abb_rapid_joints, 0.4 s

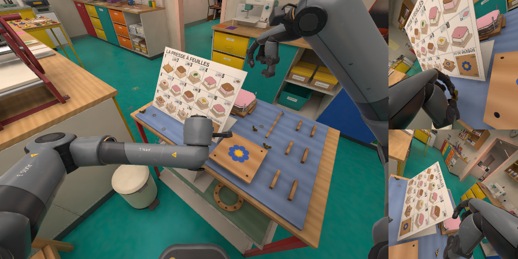R joints 56 61 -18 119 68 -101 43, 561 -199 315, 0 0 -100, 98 17 0, 25, tips 17 18 107, 27 75 109, 6 44 75, -13 40 67. L joints 60 38 -75 123 30 -99 103, 492 -12 51, 1 -1 -100, -98 -19 -1, 1, tips 17 -32 107, 25 -56 108, 6 -44 65, -13 -41 58. Torso joints 565. Base. Head 0 47. Camera 130 -1 519, 68 -1 -73, -1 -100 0
T_ROB_R: MoveAbsJ [55.7,61.0,-18.1,119.3,67.7,-100.9,43.3], vmax, fine, tool0;
T_ROB_R: g_MoveTo 24.9;
T_ROB_R: Set_thumb [17.1,18.1,107.4];
T_ROB_R: Set_index [26.5,75.1,109.3];
T_ROB_R: Set_middle [5.6,44.0,74.5];
T_ROB_R: Set_ring [-13.1,39.9,66.8];
T_ROB_L: MoveAbsJ [60.4,38.4,-74.5,123.3,30.3,-99.3,103.0], vmax, fine, tool0;
T_ROB_L: g_MoveTo 1.5;
T_ROB_L: Set_thumb [17.1,-31.8,107.0];
T_ROB_L: Set_index [24.7,-55.7,108.4];
T_ROB_L: Set_middle [5.6,-43.9,65.2];
T_ROB_L: Set_ring [-13.4,-41.3,58.1];
Set_torso [564.8];
Set_base [0.0,0.0,0.0];
Set_head [-0.5,46.9];

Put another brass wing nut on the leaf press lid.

T_ROB_R: MoveAbsJ [55.5,61.0,-18.0,119.4,67.7,-100.8,43.3], vmax, fine, tool0;
T_ROB_R: g_MoveTo 24.8;
T_ROB_R: Set_thumb [17.2,18.0,107.4];
T_ROB_R: Set_index [26.4,75.1,109.2];
T_ROB_R: Set_middle [5.6,43.7,74.1];
T_ROB_R: Set_ring [-13.1,39.9,67.0];
T_ROB_L: MoveAbsJ [66.3,23.0,-76.8,115.1,31.7,-101.9,103.5], vmax, fine, tool0;
T_ROB_L: g_MoveTo 0.0;
T_ROB_L: Set_thumb [18.1,-38.4,104.6];
T_ROB_L: Set_index [24.2,-50.1,105.9];
T_ROB_L: Set_middle [5.6,-44.9,64.2];
T_ROB_L: Set_ring [-13.4,-42.2,57.2];
Set_head [-0.3,46.9];
